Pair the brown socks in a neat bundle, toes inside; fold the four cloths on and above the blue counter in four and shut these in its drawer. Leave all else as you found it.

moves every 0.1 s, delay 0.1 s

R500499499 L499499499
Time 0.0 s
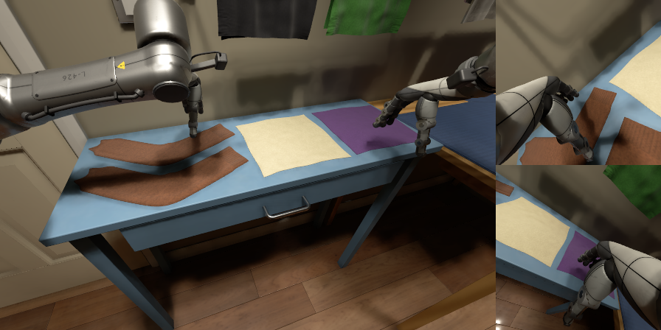C540 R587563351500600500483500599104t509490633i525612635m507613635r489613631e651542271 L469564370500600500517500401104t509510633i525388635m506387635r489387631e393536309 E491540

E498490
R499499498 E494464
E488431
E483404
E481394
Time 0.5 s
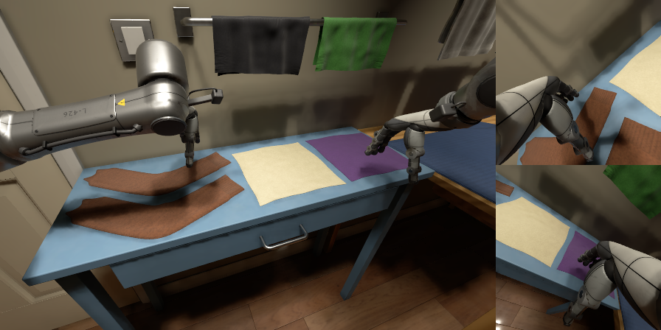C531 R583567352500600500480500598104t509490633i525612635m507613635r489613631e650546274 L464568367500600500520500402104t509510633i525388635m506387635r489387631e391540304 E489531

E483407
E488437
hold
hold
hold
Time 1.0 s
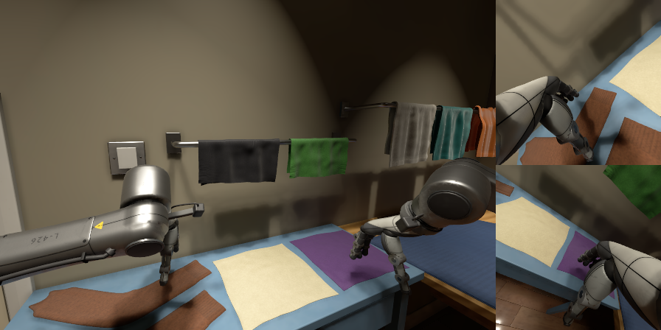C509 R573576357500600500473500596104t509490633i525612635m507613635r489613631e646555284 L454577363500600500527500404104t509510633i525388635m506387635r489387631e386549295 E485508

hold
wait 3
R500496499 L500497499
R500491499e500492501 L500491499e501493501
R500485499e500485501 L499485498e500487500
R500480498e500480500 L499479498e500481500
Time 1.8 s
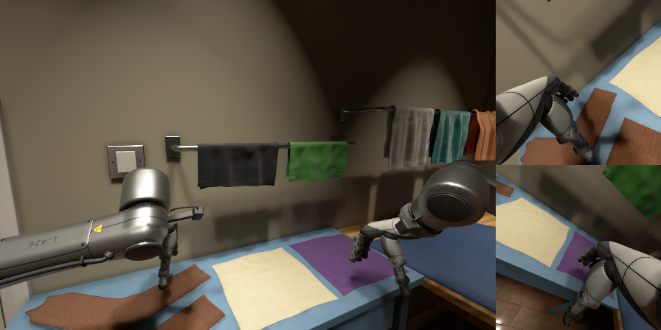C508 R573576357500600500473500596104t509490633i525612635m507613635r489613631e646555285 L454577363500600500527500404104t509510633i525388635m506387635r489387631e386549294 E485508

R499475498e499477501 L499476498e501479501
R499472499e499474501 L500472499e502476501
R500476499e499477501 L500476499e501479501
R500478498e500479500 L499478499e501480501
R500477498e500478501 L499478499e501480501
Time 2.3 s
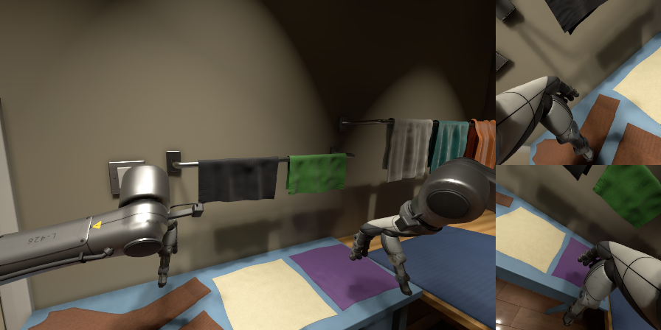C508 R573575357500600500473500596104t509490633i525612635m507613635r489613631e646554285 L454575363500600500527500404104t509510633i525388635m506387635r489387631e386548294 E485508

R499477498e500478501 L499477499e501479501
R499477499e500478501 L499477499e501478501
R500478499e500477501 L499478499e500478500
R500476499e500476500 L499476498e501478500
R500478498e500479500 L500478498e501481501
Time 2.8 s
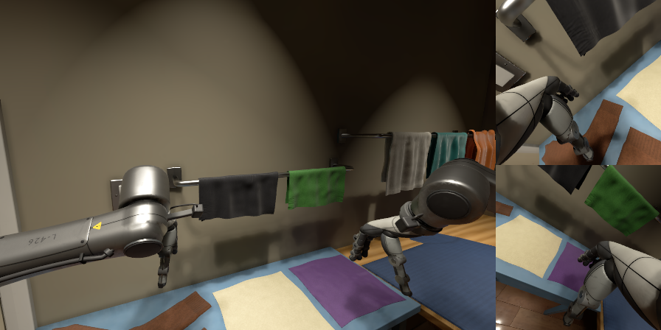C508 R573575357500600500473500596104t509490633i525612635m507613635r489613631e646554285 L454576363500600500527500404104t509510633i525388635m506387635r489387631e386549294 E485508

R499479498e500480501 L500479498e501481501
R499479498e500479501 L499479499e501480501
R500477498e500477501 L499477499e501479501
R500476498e500477501 L499477499e501478501
R500477498e500477501 L499477498e501478501
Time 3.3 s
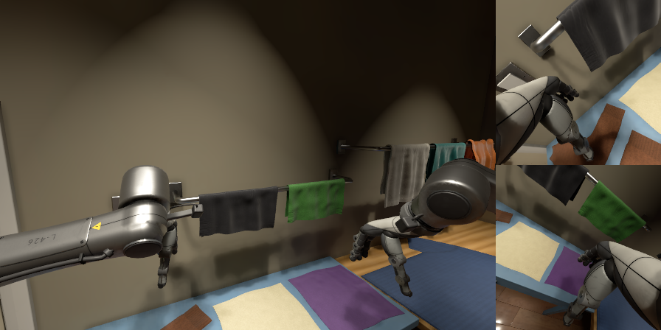C508 R573575357500600500473500596104t509490633i525612635m507613635r489613631e646554285 L454575363500600500527500404104t509510633i525388635m506387635r489387631e386549294 E485508

R499481499e500480501 L499481498e500480500
R499486499e500485501 L499486499e500486501
R500492498e500492501 L500493499e501493501
R500497498
hold
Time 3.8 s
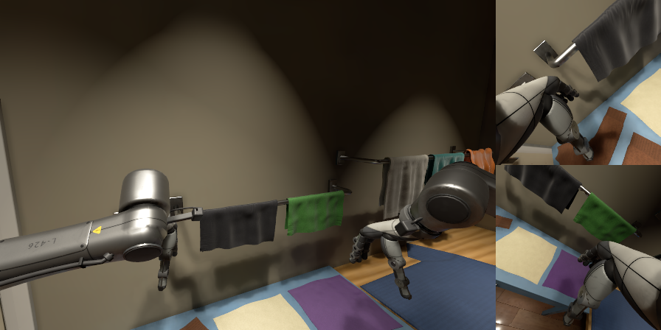C508 R573577357500600500473500596104t509490633i525612635m507613635r489613631e646555285 L454577363500600500527500404104t509510633i525388635m506387635r489387631e386550294 E485508

L499498499
hold
hold
B500502506
B500507521
B500513539
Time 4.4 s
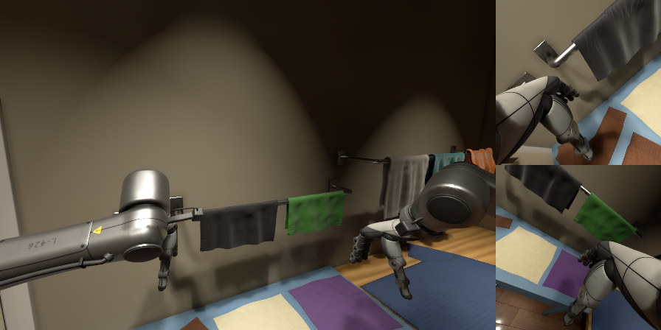C508 R573577357500600500473500596104t509490633i525612635m507613635r489613631e646555285 L454577363500600500527500404104t509510633i525388635m506387635r489387631e385549294 E485508

B499517548
B499516546
B500511532
B500505514
hold
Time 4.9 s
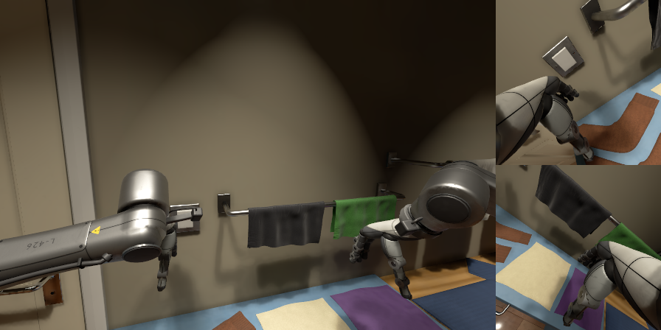C508 R574576357501600500473500596104t509490633i525612635m507613635r489613631e648555285 L454577363501600500527500404104t509510633i525388635m506387635r489387631e387549294 E485508

hold
hold
hold
hold
hold
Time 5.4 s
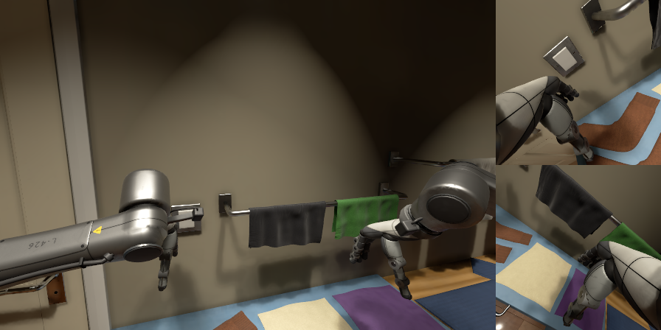C508 R573576357500600500473500596104t509490633i525612635m507613635r489613631e646555285 L454577363500600500527500404104t509510633i525388635m506387635r489387631e385549294 E485508

hold
hold
hold
hold
E505512
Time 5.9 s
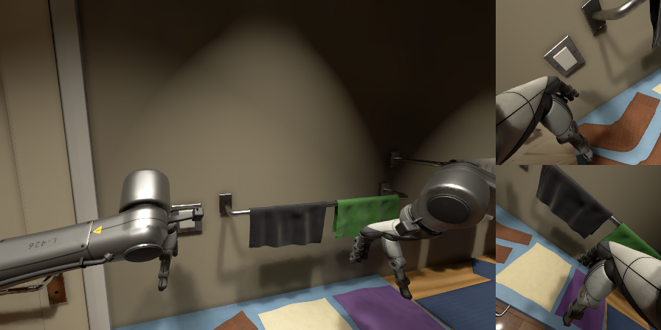C508 R573577357500600500473500596104t509490633i525612635m507613635r489613631e646555285 L454577363500600500527500404104t509510633i525388635m506387635r489387631e385549294 E485508

E514538
E527572
E538601
E544617
E543614
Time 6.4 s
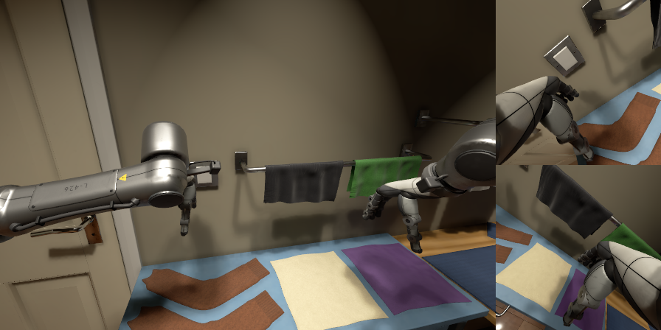C522 R585571350500600500482500598104t509490633i525612635m507613635r489613631e651550271 L466571367500600500519500402104t509510633i525388635m506387635r489387631e392544305 E490522

E535593
E522559
hold
hold
hold
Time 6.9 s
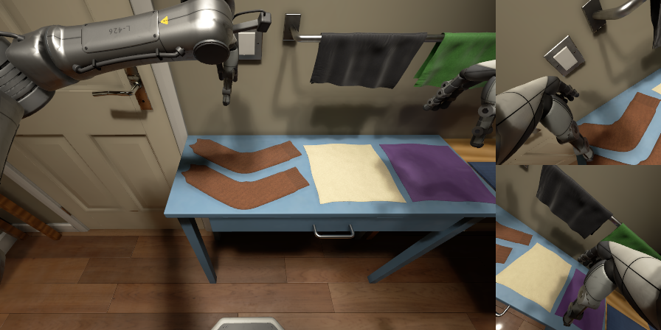C547 R605561338500600500499500600104t509490633i525612635m507613635r489613631e656539249 L491561374500600500501500400104t509510633i525388635m506387635r489387631e407534326 E500547

hold
hold
hold
R492505500500499500500t500501500i500499500m500498500r500498500 L497505499500501500500t500498500i500502500m500502500r500502500
R484512503500498500500t500505501i500498501r500495500 L495512500500503500500t500495501i500503501r500505500
R476518506500497500500t500518504i500490503m500494501 L492519502500504500500t500482504i500510503m500507501
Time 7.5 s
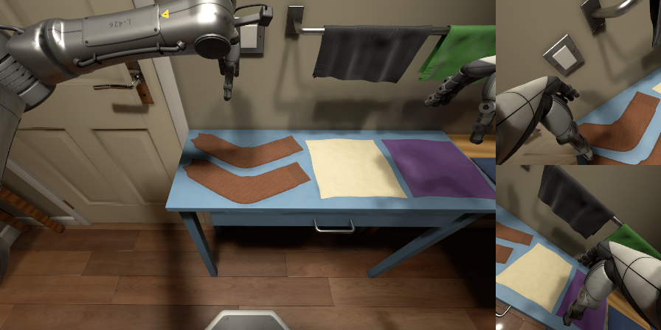C548 R603562338500600500498500600104t509491633i525611635m507612635r489612631e656539249 L491563375500600500500500400103t509508633i525389635m506388635r489388631e407534327 E500548

R471522508500496500500t500503500i500496500m500498500r500499500 L491522503500505500500t500497500i500503500m500502500r500501500
R467526510501496500500t500500499m500496500r500497500 L490526503500506499500t500500499i500501499m500504500r500503500
R464528512501495500500t499495498i500501498m500496499r500495500 L490527503500506499500t499506498i500499499m500504500r500505500
R462529514501495500500t500501499i500499498m500496500 L489529503500507500500t500500499i500503500r500505500
R460530514500495500500t500501499i500497498m500495500r500495500 L488530504500507500500t500500499i500504500m500504500r500505500
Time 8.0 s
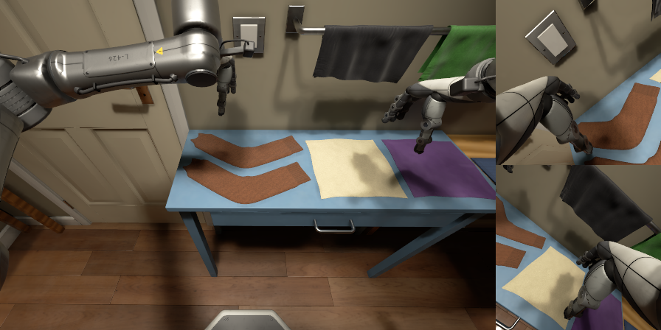C548 R587576343500600500491500600091t510497634i525604637m506605635r489605631e654545262 L487576377500600500489500401093t510503634i525394636m506395636r489395631e401543324 E500548

R460530515500494500500t500503499i500499499m500495500e484539543 L487531504501507500500t500497500m500504500
R460529515500494500500t501503500i500497500m500495500r500496500 L487529504501507499500t500497500i500503500m500504500r500504500e486517492
R463526516501494500500t501504500i500496500m500496500r500496500 L488526504500507499500t501497500i500504500m500504500r500504500
R465524516501495501500t500507501m500498500r500496500 L488523504500507500500t500497500m500504500r500504500
R467522517501495501500t501519501i500490501m500495500r500497500 L489522504500506500500t500497500i500503500m500504500r500503500
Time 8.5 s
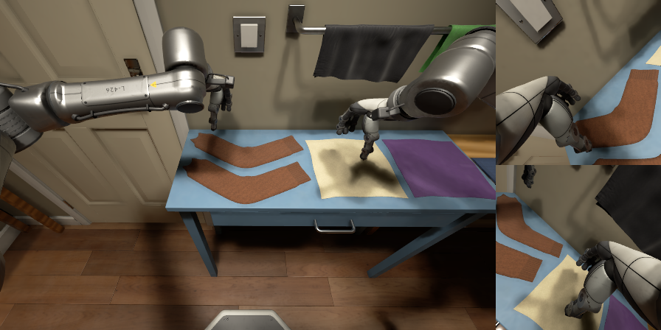C548 R567591352501600500481501598080t511502634i525598635m506598635r489599631e646562283 L481591379500600500476500403082t510499634i525401636m506401636r489401631e393552320 E500548

R468520519501495500500t500501500i500498500m500497500r500498500 L489521505500506499500t500497500i500503500m500504500r500503500
R468520522500494500500t500499499i500498500m500497500r500497500 L488520505500507499500i500503500
R467520524500494500500t499502499i500497500m500497500r500496500 L487520506500507500500t500497500i500503500m500503500r500503500
R467520526501494500500t501518499i500490500m500494500 L488520506500507500500t500497500i500503500r500503500
R468519527501494500500t500499500i500499500m500498500r500498500 L488520506501507500500i500503500m500503500r500504500
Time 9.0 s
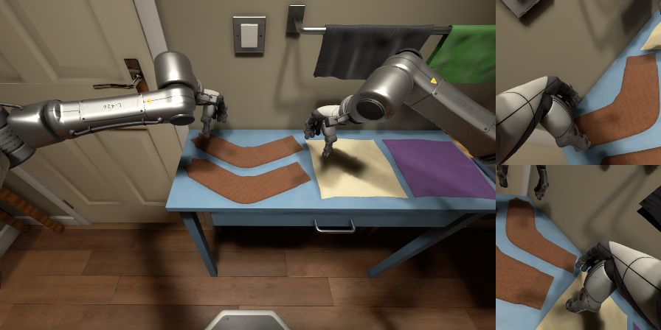C548 R550603364501600499471501596065t512511634i525591636m506593635r489594631e633573298 L475603383500600500464500407073t511495634i525405636m506407636r489406631e388558316 E500548

R470518527501494501500t499498500i500500499m500499500r500498500e470517522 L488518506501507500500t500497500i500504500
R471517526501494501500i500501500m500498500r500496500e471517519 L489516507500506500500t501497500i500504500m500504500r500503500
R475514524501495500500i500499500r500497500e474513517 L491514506500506500500i500504500
R478512522501496500500i500498500m500499500r500499500 L492513505500505499500t501497500i500504500m500504500r500503500
R483509518501496501500i501500500r500498500 L493509503500504499500t501497500
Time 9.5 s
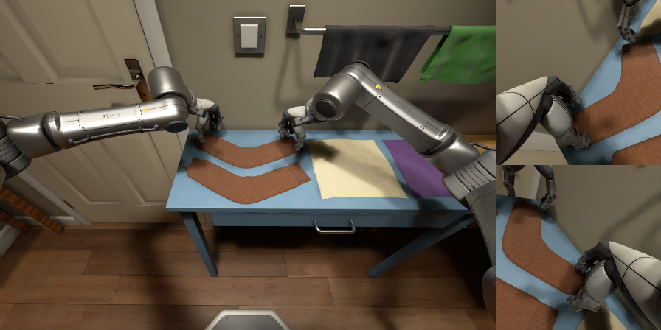C548 R535612377501600499461501592060t512513634i525589636m506589635r489590631e618580309 L470612386500600500453500412064t512491634i525411636m506411636r489410631e385562313 E500548

R487506514501497501500t500507500i500497500m500498500 L494506502500503500500t501496500
R494503507t500501500i500499500m500498500r500499500 L497503501t501496500
Rt500503500i500497500r500499500 Li500503499m500501499
Rt500498500i500500499m500499500 Lt500491499i500506499m500503499
Ri500501500 Lt500499500i500499500m500499500
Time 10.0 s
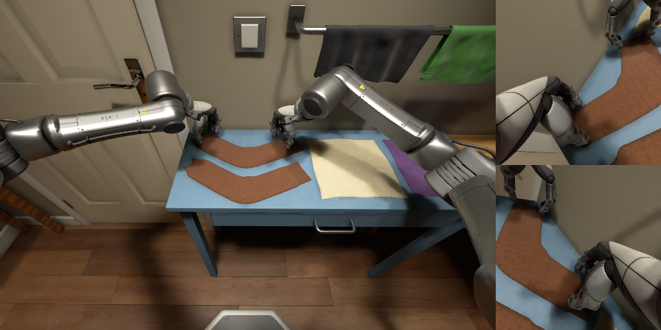C548 R530615383500600500458500591054t513516634i525586635m506587635r489588631e612582313 L468615388500600500450500413055t513486634i525415635m506414635r489412631e384563312 E500548

Ri500501500 Lm500499500
hold
L500499498
R500498498 L500498498
hold
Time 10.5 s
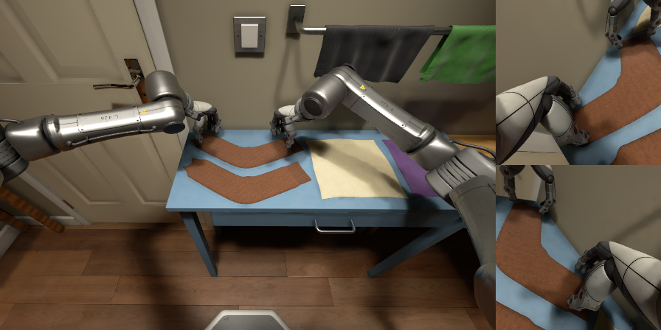C548 R530615383500600500458500591056t513515634i525587635m506587635r489587631e612582313 L468615387500600500450500413055t513485634i525413635m506414635r489412631e384563312 E500548

hold
hold
R500502499 L500502499
R500505499 L500505499
R500508499 L501508499
R501509499 L501509499
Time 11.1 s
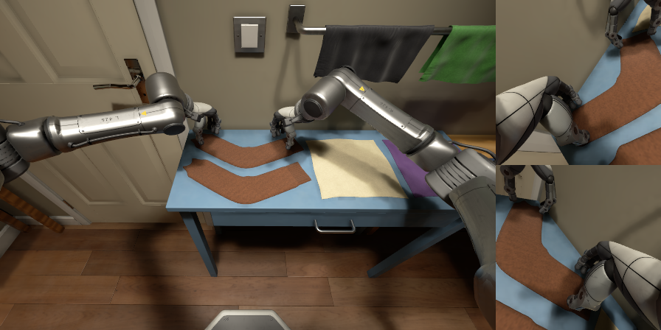C548 R530616382500600500458500591056t513515634i525587635m506587635r489587631e613582313 L468616387500600500450500413055t513485634i525413635m506414635r489412631e384564311 E500548

R501510499 L500510499
R500510499 L500511499
R500509499 L500509498
R500507499 L500507498e502502501
R500503499
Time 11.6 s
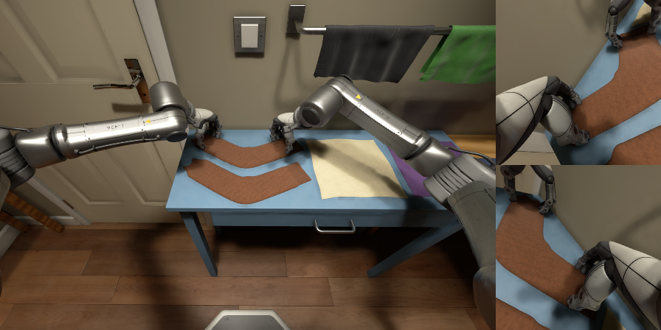C548 R530622382500600500458500591056t513515634i525587635m506587635r489587631e613585312 L468622387500600499450500413055t513485634i525413635m506414635r489412631e385568311 E500548

hold
R500499499
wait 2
R500500499 L500500499
R500501499 L500501499
R500502499 L500502499
R500502499
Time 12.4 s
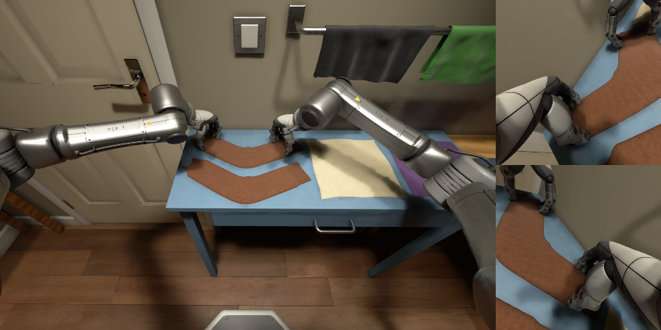C548 R530623383500600500458500591056t513515634i525587635m506587635r489587631e612585311 L468623387500600500450500413055t513485634i525413635m506414635r489412631e385567311 E500548

L500502499500500500500
Lm500499501
hold
Rm501500500 Lm501499501
Rt500502499i500498500m500498500r500498500 Lt500498500i500502500m500501501r500502500
R500501499t500505499i500497500m500499500r500495500 L500501499t500495499m500501500r500505500
R500500499t501515498i499492499m500496499r500494500 Lt501486498i500508499m500504499r500507500
Rt502527495i499485498m500492499 L499501499t502474495i499514498m500508499
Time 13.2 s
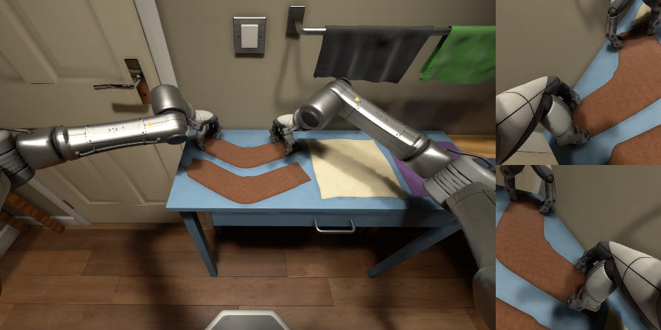C548 R530623383500600500458500591053t513517634i525586635m506586635r489585631e612586312 L468623388500600501450501413053t513484634i525415635m506414635r489414631e385568311 E500548

Rt503535490i499479496m500488498r500496500 L499500499t503467491i499520496m500511498r500505500
Rt502525492m500489498r500494500 Lt502476493i499516497m500511498r500506500
Rt499508499i500492499m500492500r500492500 Lt499493499i500508499m500507500r500508500
Rt497496503i500498501r500492500 Lt497505503i500501501r500507500
Rt497491504i500501501m500500501r500497500 Lt497509504i500498501m500500501r500503500
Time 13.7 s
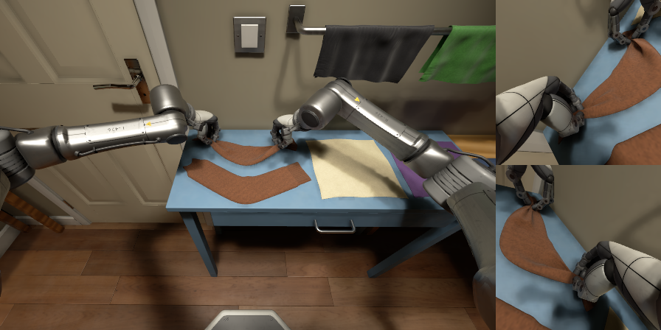C548 R530623383500600500458500591004t519549627i524567633m506572633r489576631e613586311 L468623387500600500450500413004t519452627i524434633m506428633r489425631e385568311 E500548

Rt496483505i500507502m500505502r500503500 Lt496516504i501492502m500496501r500497500
Rt496479505i501511502m500507502r500506500 Lt496519504i501488502m500493501r500493500
Rt497483503i501510501m500506501r500505500 Lt497515503i501489502
Ri501508501m500505501 Li501492501m500495501
Ri500505501m500504501 Li500494501m500497501
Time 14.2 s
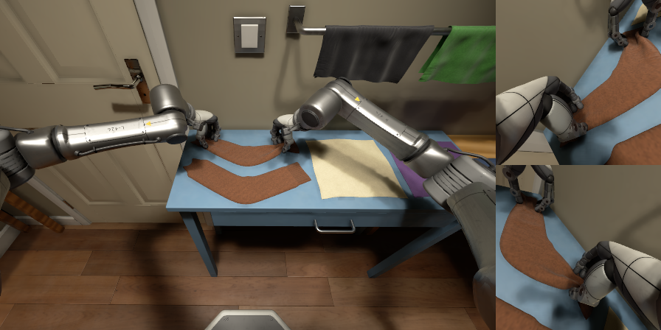C548 R530623383500600500458500591033t515527634i525576635m506576635r489577631e613585312 L468623388500600500450500413033t515473634i525425635m506423635r489422631e385568311 E500548

Rt500499500i500504501 Lt500502500m500498501
Rt500502500i500499500m500499500r500498500 Lt500499500i500500501m500500501r500502500
Rt501506499i500497499r500496500 Lt500496500i500501500r500504500
Rt501511498i500494499m500497499r500495500 Lt501490498i500504499m500502499r500505500
Rt501515497i499491498m500496499 Lt501485497i500508498m500504499
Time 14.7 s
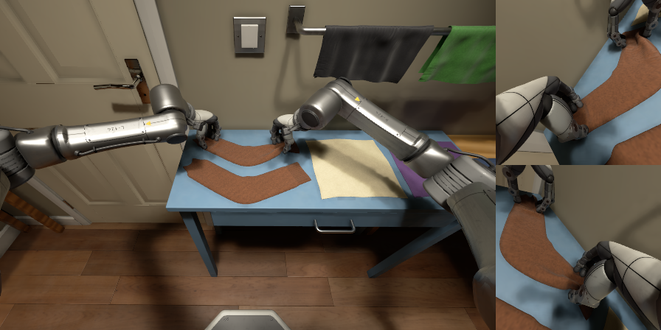C548 R530623383500600500458500591036t514525634i525578635m506578635r489576631e613586312 L468623388500600500450500413037t514475634i525422636m506421636r489423631e385568311 E500548

Rt501516496i499491498m500495499 Lt501485496i499508498m500505498r500503500
Rt501518494i499489497m500494498r500498500 Lt501484495i499510498m500506499
Rt500514495i499491498m500494499r500497500 Lt501485495i499509498m500506499r500502500
Rt499508498r500496500 Lt500488496i500508498m500505499r500502500
Rt499508498i499493499m500496500r500496500 Lt499491497i500507498m500505499r500503500
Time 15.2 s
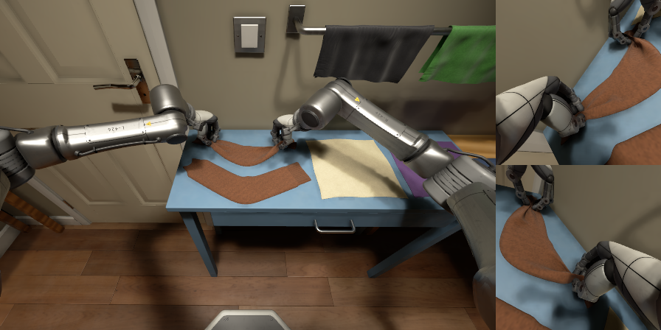C548 R530623383500600500458500591005t518547629i524566633m506570633r489571631e612586311 L468623387500600500450500413005t519452629i524434633m506429634r489428631e385568311 E500548

Rt499508497i500492498m500496499r500496500 Lt499494498r500504500
Rt500511496i500490497m500495499 Lt499492497i499509498m500504500r500504500
Rt500510496r500497500 Lt499491497
Rt500514494i498488496m500495499 Lt500487495i499511497m500505499r500502500
Rt501517492i498486495m500493498 Lt501485493i498513495m500505498r500503500
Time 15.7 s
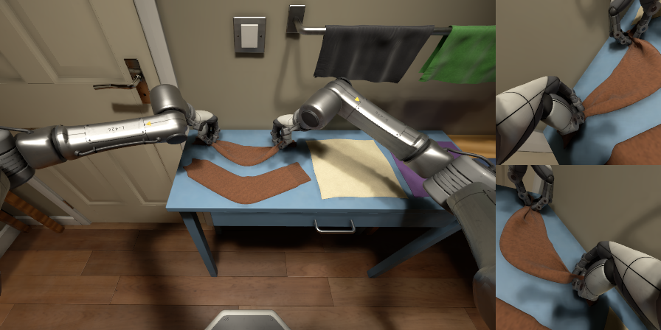C548 R530623383500600500458500591003t518547630i525565634m506567633r489566631e612586311 L468623387500600500450500413000t519450629i524435634m507434633r489433631e385568311 E500548

Rt501520491i498484495m500493498r500499500 Lt501482491i498516494m500506498
Rt502522489i498483494m499492497r500498500 Lt501481490m499506498r499503500
Rt502523488i498482493m499491497 Lt501480490i498518494m499506498
Rt502524488i498481493r500498500 Lt502479489i498519493m499507498
Rt502524488m500491497 Lt502478488r500501500
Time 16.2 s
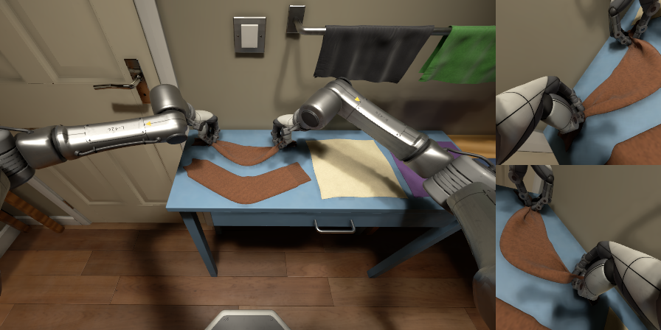C548 R530623383500600500458500591001t518548630i525565634m506565634r489563631e612586311 L468623388500600500450500413000t519449630i525435635m506437633r488437631e385568311 E500548

Rt502525487i497480492m500490496r500498500 Lt502478488i497520492m500507497r500502500
Rt502525487 Lt502477488m500507497
Rt502526487 Lt502477487
Rt502526487 Lt502477488i497520492r500501500
Rt502526487 Lt502477487m500507497
Rt503526486i497479492m500489496r500499500 Lt502476487i497521491
Rt503526486 Lt502476487r500501500
Rt503526486 Lt502476487
Rt503527486i495479491m500488495r500499500 Lt502476486m500507497
Rt503527486 Lt502476486r500501500
Rt503527486 Lt502476486
Rt503527485r499499500 Lt502476487
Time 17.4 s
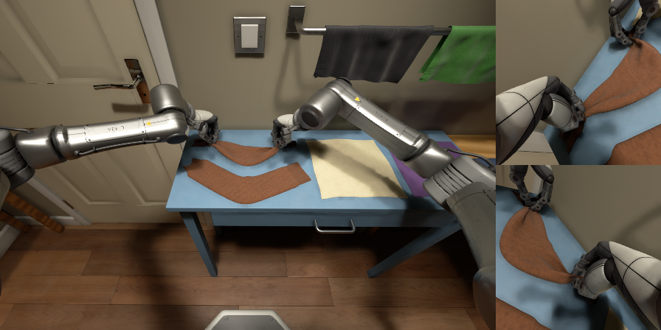C548 R530623383500600500458500591000t518548631i526565635m507565635r489559631e613585312 L468623388500600500450500413000t519448630i526436635m506439634r488441631e385568311 E500548

Rt503527485 Lt502476487
Rt503527485i496478491r500499500 Lt502476486i496522491
Rt503527485 Lt502476486m500508496
Rt503527485 Lt502476486m500508497
R500500499t503527485 L500500499t502475486
R500496498t503528485 L500496498t503475486r500501500
R500491498t503528485m499488495 L500491497t503475486i496522491m499508496
R500485497t503528485e499497502 L500485496t503474486
R500481495t503528485 L501481495t503474485
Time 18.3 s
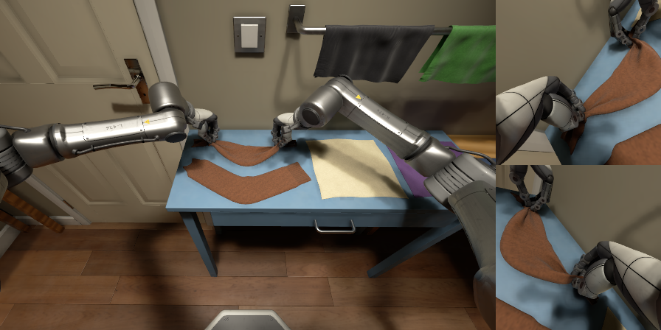C548 R530621382500600500458500591000t518548631i526564636m507565635r489558631e613585311 L468621387500600500450500413000t519447630i524437635m506441633r488442631e384567311 E500548

R500479494t503528485 L501480494t502479488i498522491r500501500
R501478494t503528485 L500480494t502480488
R500479493t503528485 L500479494t498512506i500503500m501495505r500503500
R499481492t503528485 L500480493t498512506i496505500m501497505r500502500
R500482491t503528485 L500481490i496506500m501499503
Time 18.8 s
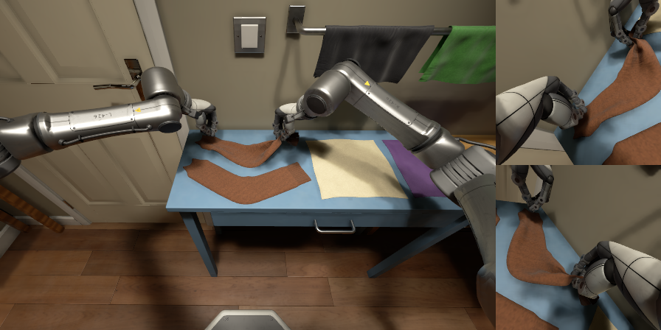C548 R530610379500600500458500591000t518548631i526564636m507564635r489558631e614580313 L468610384500600500450500413000t519446631i528438636m506444634r488444631e382561311 E500548

R500482489t503528485 L500482488t499499500i497508498m500500499
R500484487t503528485 L500485487t500498499i499505498m500500499
R500491491t503528485 L500491492i499504498
Rt503528485 L500497497t500498500
Rt503528485 Lt500498500
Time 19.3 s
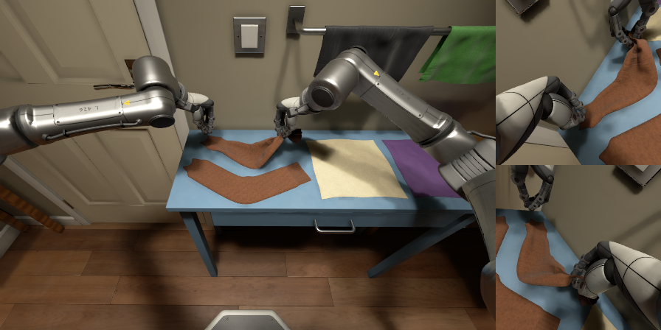C548 R530604375500600500458500591000t518548631i526564636m507564635r489558631e616576313 L468604380500600500450500413000t518451633i526441636m506444634r488445631e380557310 E500548

R500499499t503528485 Lt500498500
Rt503528485 L500499499t500499499m500501500
Rt503528485 Li499504499
Rt503528485
Rt503528485
Rt503528485 Lt500502500i500502499m500499500r500498500
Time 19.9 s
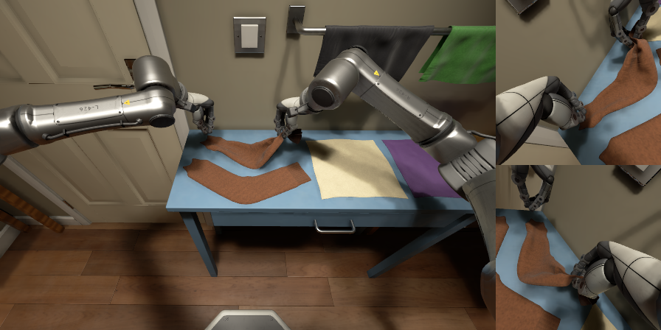C548 R530604375500600500458500591000t518548631i526564636m507564635r489558631e616576313 L468604380500600500450500413000t518452633i525441636m506444635r488445631e380557309 E500548

Rt503528485 L501500500t499504500i500501499m500498500r500497500
Rt503528485 L502501501t498510501i500496500m500494501r500493500
Rt503528485 L502501502500499500500t499506501i500498500m500497501r500497500
Rt503528485 L502502502t499506501i500496500m500496501r500495500
Rt503528485 L503502502m500498500r500498500
Rt503528485 L503503502t499505500i499496500m500495500r500495500
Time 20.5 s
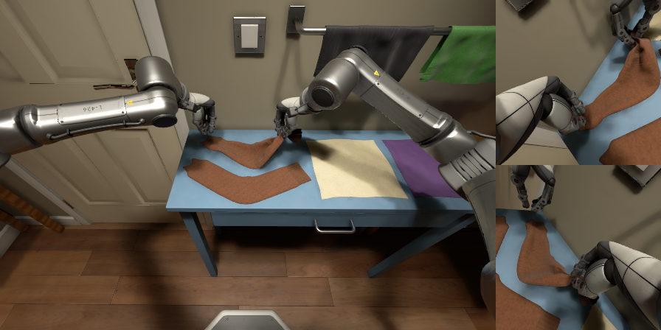C548 R530604375500600500458500591000t518548631i526564636m507564635r489558631e616576313 L469605381500600500451500413005t517460634i526439636m506439636r488439631e381558310 E500548

Rt503528485 L503503502501499500500t500501500i499499500m500499500r500499500
Rt503528485 L503504502t500503500i500497500m500496500r500496500
Rt503528485 L503504502500499500500t500501500i500499500m500499500r500499500
Rt503528485 L503504503t499504500i500495500m500495500r500495500
Rt503528485 L503504503500499500500t500501500i500499500m500499500r500499500
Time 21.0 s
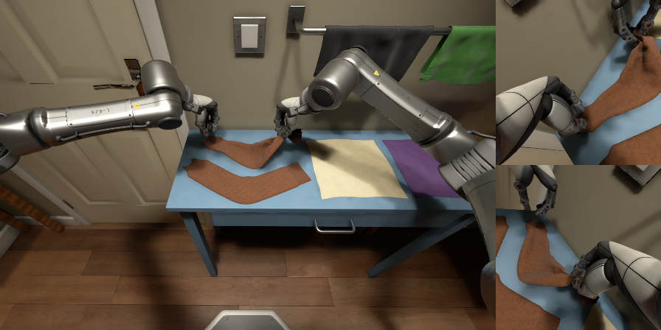C548 R530604375500600500458500591000t518548631i526564636m507564635r489558631e616576313 L470607383500600500452500412014t516464634i525435636m506434635r488434631e383560311 E500548

Rt503528485 L502505502t499504500i500496500m500496500r500496500
Rt503528485 L502505502500499500500t500501500i500499500m500499500r500499500
Rt503528485 L503505502t499504500i500496500m500496500r500496500
Rt503528485 L503505502t500501500i500499500m500499500r500499500
Rt503528485 L503505502501499500500t499504500i500496500m500496500r500496500
